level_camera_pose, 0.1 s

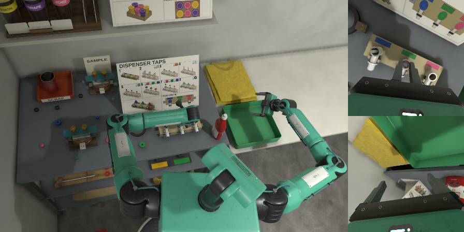R 603 1303 912, -50 71 50, -22 45 -86, 109. L 177 1373 802, -15 94 30, 88 -2 48, 17. Base. Camera 1453, 8 85 52, 100 -10 0
R651826478450571550478545414109 L544843451485594530588498548017 B500500500

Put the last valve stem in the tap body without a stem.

R652826475450571550476544413075 L544841451485594531588498548017
